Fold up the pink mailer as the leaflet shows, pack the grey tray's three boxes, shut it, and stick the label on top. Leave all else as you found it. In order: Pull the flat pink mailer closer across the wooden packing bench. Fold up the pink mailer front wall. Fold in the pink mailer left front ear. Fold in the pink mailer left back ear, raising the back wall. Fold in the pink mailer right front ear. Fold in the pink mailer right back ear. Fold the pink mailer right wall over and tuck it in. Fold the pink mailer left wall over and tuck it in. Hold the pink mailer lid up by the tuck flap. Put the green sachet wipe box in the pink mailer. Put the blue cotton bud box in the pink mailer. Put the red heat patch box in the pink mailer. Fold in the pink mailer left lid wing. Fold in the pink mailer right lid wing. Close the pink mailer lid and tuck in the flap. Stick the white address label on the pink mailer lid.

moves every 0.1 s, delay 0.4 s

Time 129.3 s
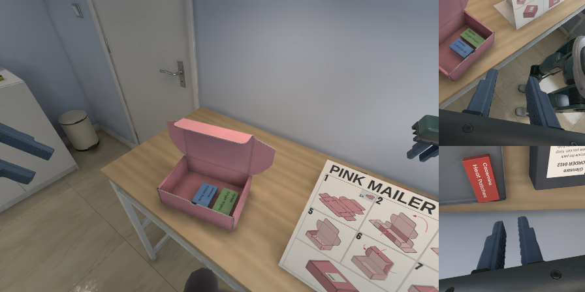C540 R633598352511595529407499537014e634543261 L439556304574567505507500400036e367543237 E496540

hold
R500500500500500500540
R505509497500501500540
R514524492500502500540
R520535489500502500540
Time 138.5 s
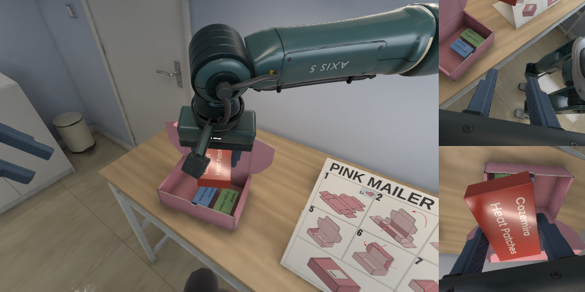C540 R501575325498595531400496506057e577517311 L439556304574567505507500400036e366543238 E496540

B502535465
B502536463
B503537462
B503537462
B503538462
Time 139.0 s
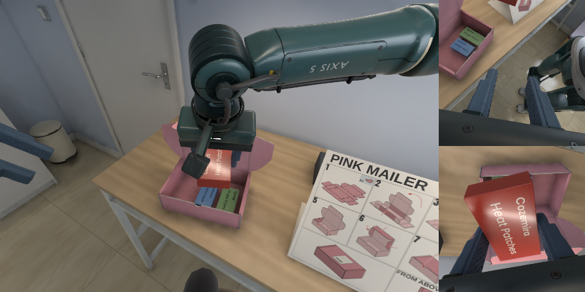C540 R501575325498595531400496506057e576517310 L439556304574567505507500400036e365543239 E496540

B502536463
B502535464
B502533466
B502531469
B502528472
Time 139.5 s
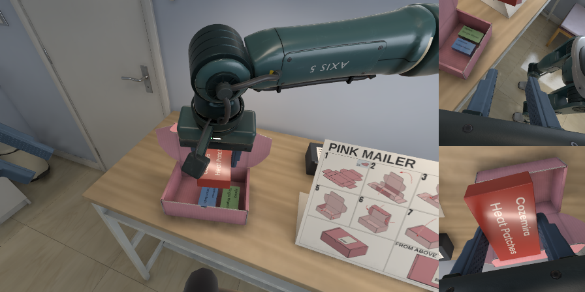C540 R501575325498595531400496506057e576517310 L439556304574567505507500400036e366543239 E496540

B502525475
B501521478
B500517482
B500513487
B501508492
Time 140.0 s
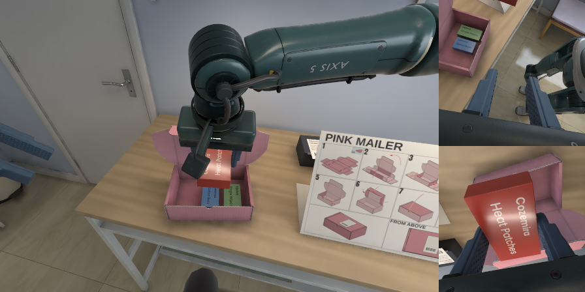C540 R501575325498595531400496506057e577517311 L439556304574567505507500400036e366543238 E496540

B501504496
hold
hold
hold
hold
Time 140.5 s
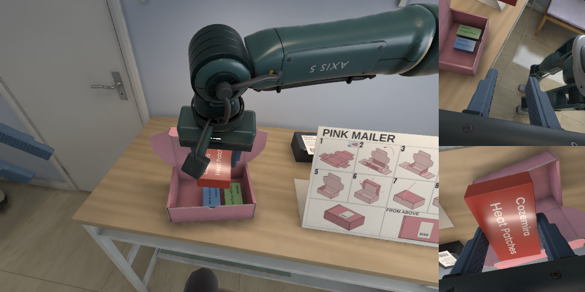C540 R501575325498595531400496506057e577517311 L439556304574567505507500400036e368543237 E496540

hold
R500501500 L500501500
R500505500e500505500 L500505500e500506500
R500512500e500513500 L500513500e500513500
R500519500e500519500 L500519500e500519500
R500524500e500522501 L500524500e500521499
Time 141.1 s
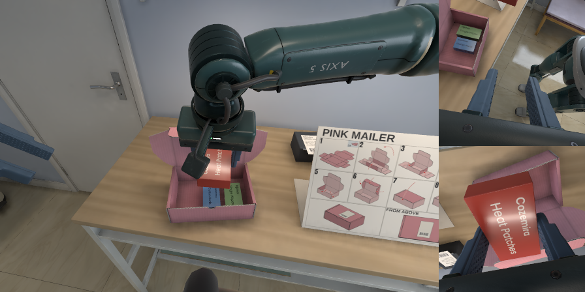C540 R501575325498595531400496506057e577517311 L439556304574567505507500400036e367543237 E496540

R500524500e500522501 L500524500e500520498
R500521500e500520500 L500522500e500519499
R500519500e500519500 L500519500e500520500
R500519500e500519500 L500519500e500519500
R500517500e500518500 L500518500e500518500
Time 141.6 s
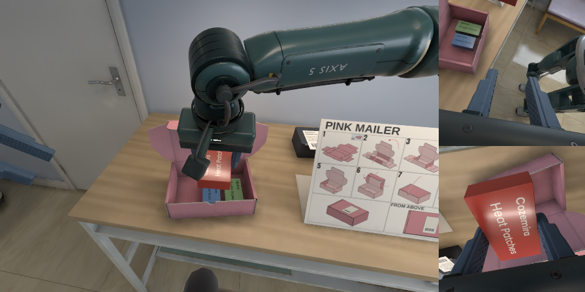C540 R501577325498595531400496506057e577519312 L439558304574567505507499400036e367544236 E496540

R500517500e500518499 L500517500e500518500
R500519500e500520499 L500520500e500520500
R500521500e500522500 L500521500e500522500
R500520500e500521500 L500520500e500522501
R500515500e500518499 L500516500e500521502
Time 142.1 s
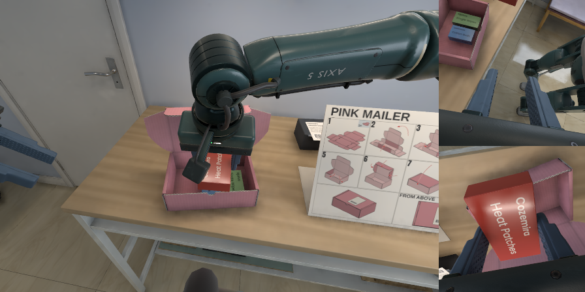C540 R501577325498595531400496506057e577519312 L439558304574567505507500400036e367544236 E496540

R500509500e500511499 L500509500e500514502
R500502500
hold
hold
hold
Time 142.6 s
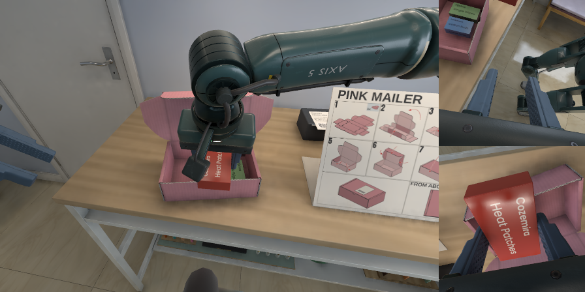C540 R501576325498595531400496506057e577518311 L439557304574567505507500400036e367543237 E496540

hold
R486506510500498499500
R472512521500496499500
R466515526500496499500
R468515526500496499500 L500500500
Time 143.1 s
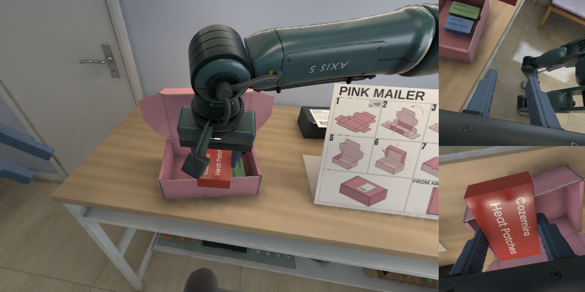C540 R501575325498595531400496506057e577517311 L439557304574567505507500400036e367543237 E496540

R472516526500496499500
R475520528501496499500
R480524530501496498500
R485524528500496499500
R492516517500497499500
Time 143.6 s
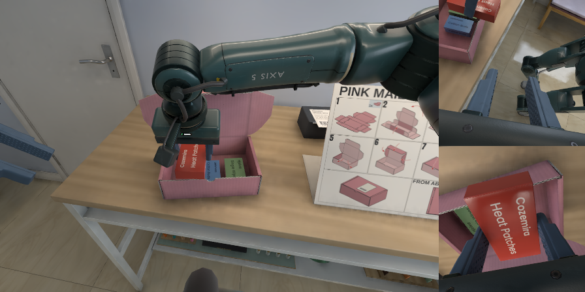C540 R485583338498595530400498499057e561523316 L439557304574567505507500400036e367543237 E496540

R498506506
R500500501
hold
R500502502
R499511508
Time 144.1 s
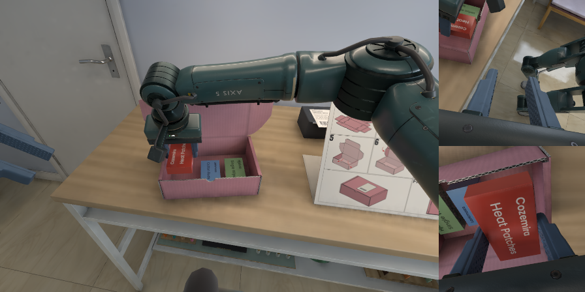C540 R479592349499595530400501494057e552530317 L439557304574567505507500400036e367543237 E496540

R499522514
R499532512
R499537507
R499535503
R500530502
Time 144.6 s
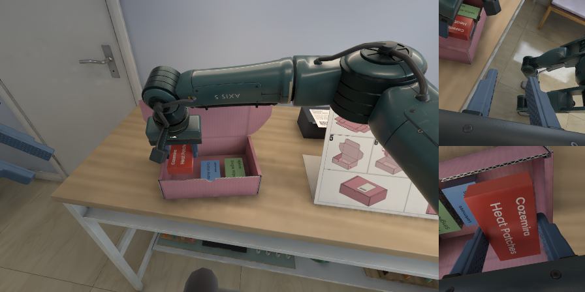C540 R479597352499595531400500494057e551533317 L439557304574567505507500400036e367543237 E496540

R500524501
R500517500500500501507
R500508500
hold
R500501500
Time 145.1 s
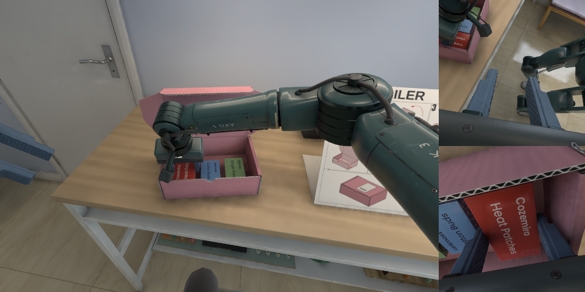C540 R478615354499595531400501494057e549543318 L439557304574567505507500400036e367543237 E496540

hold
hold
hold
R500484498 L503500528499500505496
R500467496 L505499556499500510500
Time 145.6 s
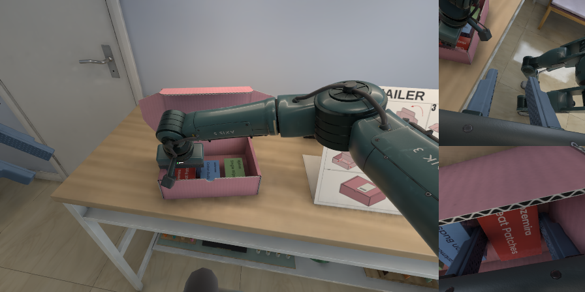C540 R478617354498595531400500494064e549544318 L439557304574567505507500400036e367543237 E496540

R501455494 L508500568499501512500
R505451488499502500497 L507501567499501512500e527489569
R521455477495512503500 L507501566499500512500
R540464470491523507497 L506502567499500512500
R552468471489528509500 L508505568499500513500
R555469476488528509497e561485488 L508506566499500513500
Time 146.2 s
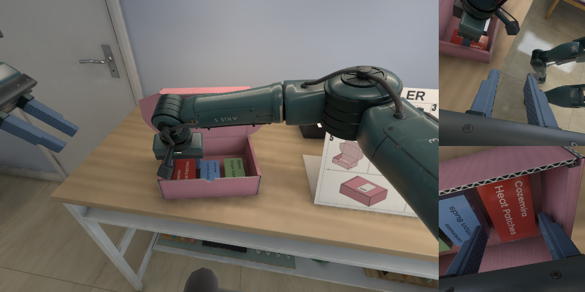C540 R479602352498595531400500494064e552534317 L441557326564576503506499400032e375542266 E496540

R549472486489524508500 L507508556500500511500
R542476494491521506497 L507510546500500509500
R539478499492520506500 L506512540500500508500
R545474509490523507497 L504508526
R551471520489526508500 L502502510501499503500
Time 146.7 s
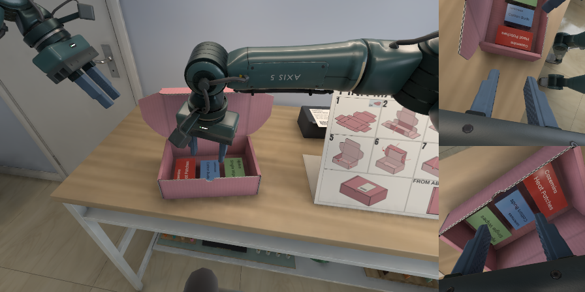C540 R501582339494599516408488536055e580525313 L444558361546589500506496400032e401534295 E496540

R550471533488528509497
R544475542488528509500 L499500500
R538481551488528509497
R530487555489527508500
R517496552491524507497
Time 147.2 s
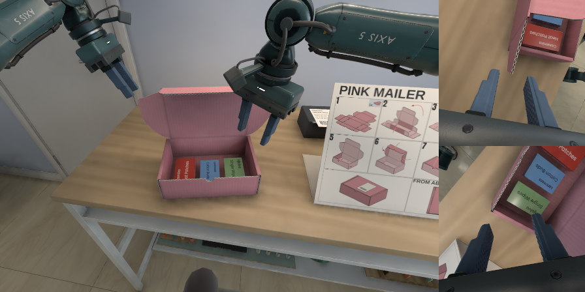C540 R526568344484599503434487574046e599525304 L446561375538593499506497400032e416531303 E496540

R505505546492520506500e467497516
R499509543493518505497e459497517
R498505530496513503500
R498504513499505501497
hold
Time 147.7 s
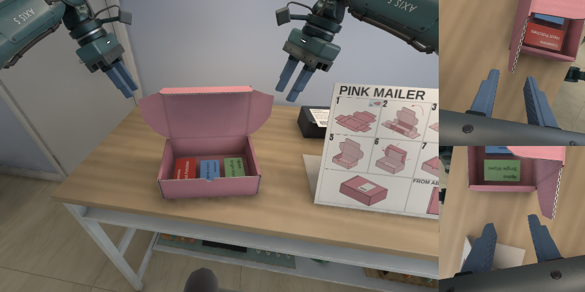C540 R542560371467594494479498598040e591526309 L446562375537593500507497400032e415531303 E496540

hold
R494513498502499500490 L505512500501502500492
R489525496503499500478 L509525499502503500480
R488530497 L511530499502502500500
R489526499501500500483 L510526500501501499478
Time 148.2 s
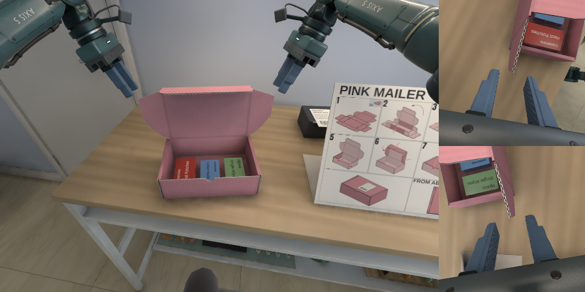C540 R542562381462593495493503600034e582526313 L446561375537593500507497400032e415531303 E496540

R493516499 L506516500
L502505500500500500500
R499504500 L501503500
hold
hold
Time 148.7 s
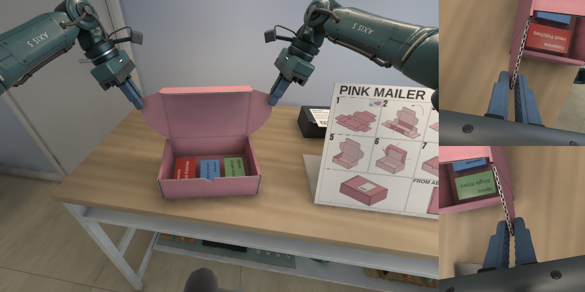C540 R537574380462593497492500600003e587531312 L451573374538593501503500400003e412538303 E496540

R499504500499502500500 L501503499499497500500
R498504494499515500500 L502503493499484501500
R496503487500530499500 L503503486499470501500
R493503482500539499500e532483480 L506503482499461501500e463497476
R489503481499543500500e523478481 L509503481499456500500
R486504482500543500500 L511503483499456500500
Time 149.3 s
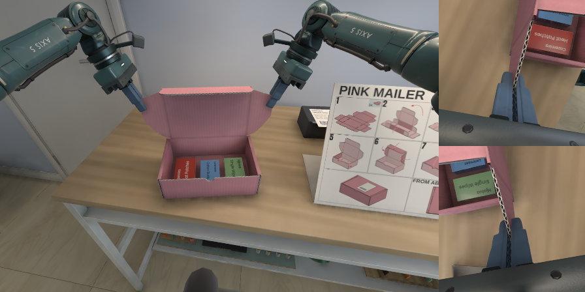C540 R537574379462593499496500600002e590531311 L451573374538593503509500400002e408538301 E496540

R483504483501542500500 L514504485500458500500
R482505484501540501500 L515504486501459499500
R481506485503539502500 L516506487503459498500
R480507486505538502500 L516507488505460498500
R482510486509533503500 L515509488509465497500
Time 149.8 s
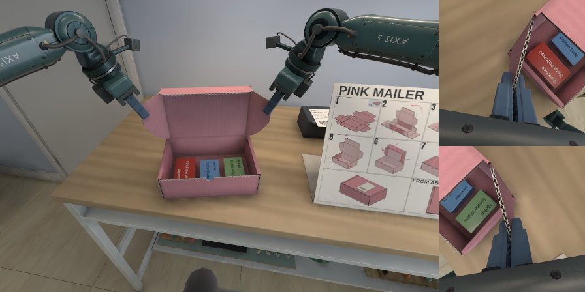C540 R533574370471592526566499575002e601521302 L454574365525592530574501433002e394535291 E496540

R486513485514525504500 L511513487514474497500
R492518483519515504500 L507517485519484498500
R498522483524506503500 L503521484523492499500
R501525484527501502500 L501525485526498501500
R502527486528500501500e489527518 L500526486528501502500e498521501
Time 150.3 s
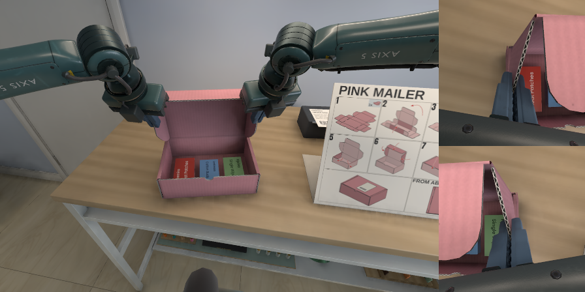C540 R524577362493585552599498516002e593511302 L463576358500585553600502497002e397532293 E496540

R501522489523499501500e485527518 L500521489523501501500e503512503
R500511494511499501500 L501510494511501500500e503503503
hold
hold
hold
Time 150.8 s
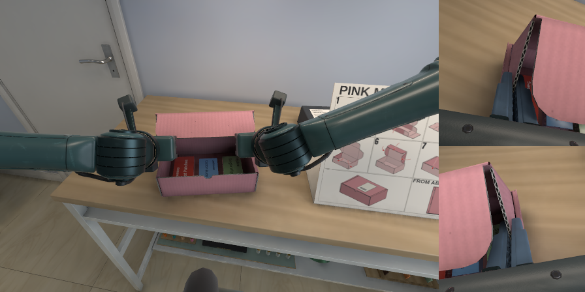C540 R524588353494550586600499508002e590522309 L464588349494550586600502506002e396542293 E496540

hold
hold
L501499500
hold
L501499500
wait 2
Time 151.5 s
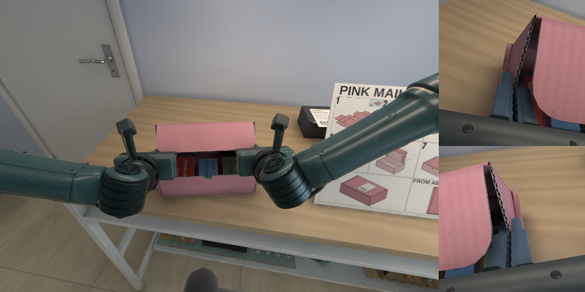C540 R524590352493546589600499508002e589522309 L465589349494546589600501506002e396542293 E496540

R500501500501500500516
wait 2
R501498498
R502491485
R505485473499498498506e507487492
R515487477494487489500e533484476
R524491489489476479500e554480458
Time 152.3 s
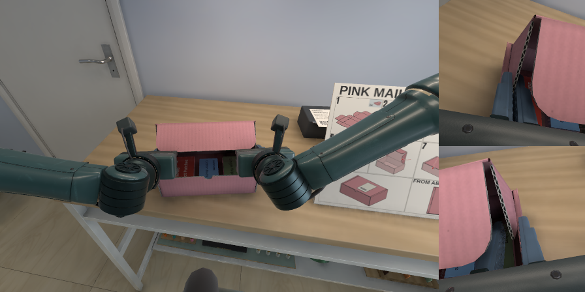C540 R524590352493545589600499508018e589523309 L465589349495546589600501505002e396541293 E496540

R521489497487474480500e547474452 L501500500
R511484499487477486500e527469457
R505480500486480488500e512467464
R504479500486481489535e503470470
R495479502487482489500e495479485
